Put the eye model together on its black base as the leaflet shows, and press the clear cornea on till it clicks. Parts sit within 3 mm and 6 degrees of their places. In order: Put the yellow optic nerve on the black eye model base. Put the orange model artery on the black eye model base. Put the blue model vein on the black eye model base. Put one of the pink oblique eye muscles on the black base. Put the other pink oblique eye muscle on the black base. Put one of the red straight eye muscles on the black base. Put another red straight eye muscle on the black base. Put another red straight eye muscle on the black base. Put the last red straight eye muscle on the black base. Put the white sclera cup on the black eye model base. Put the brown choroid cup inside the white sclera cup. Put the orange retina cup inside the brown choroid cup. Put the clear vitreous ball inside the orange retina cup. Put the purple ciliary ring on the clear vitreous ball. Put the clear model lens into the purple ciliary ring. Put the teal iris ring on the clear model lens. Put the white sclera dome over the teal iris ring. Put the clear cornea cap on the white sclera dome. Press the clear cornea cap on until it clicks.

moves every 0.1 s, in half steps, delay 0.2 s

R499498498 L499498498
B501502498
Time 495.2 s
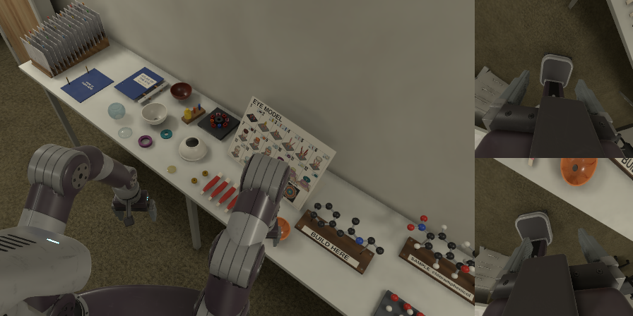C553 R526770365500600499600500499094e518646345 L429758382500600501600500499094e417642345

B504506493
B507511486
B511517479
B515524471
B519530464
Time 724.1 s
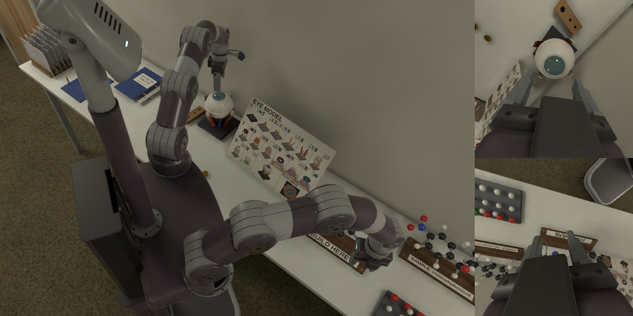C553 R604764344500600500403500525052e552660336 L491753540499600499517501598080e473662481

hold
hold
hold
hold
hold
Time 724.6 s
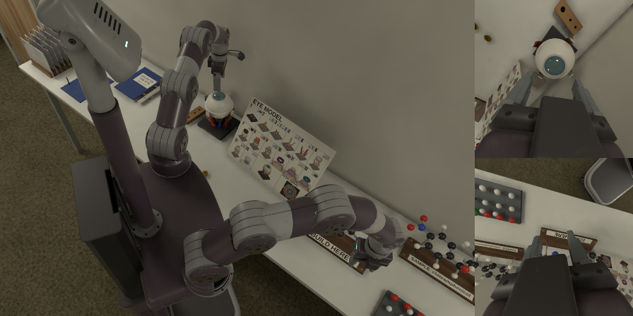C553 R604764344500600500403500525052e552660336 L490753540499600499517501598080e473663481

hold
hold
hold
hold
hold
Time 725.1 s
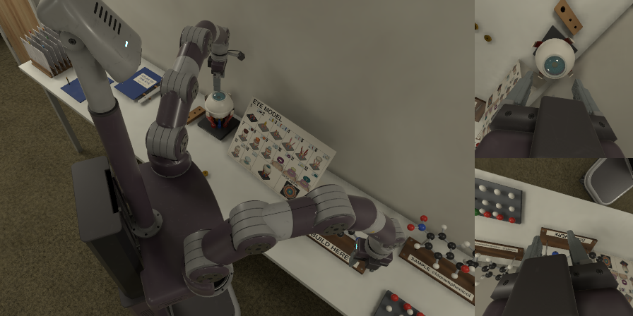C553 R604764344500600500403500525052e552660336 L490753540499600499517501598080e473663481

done
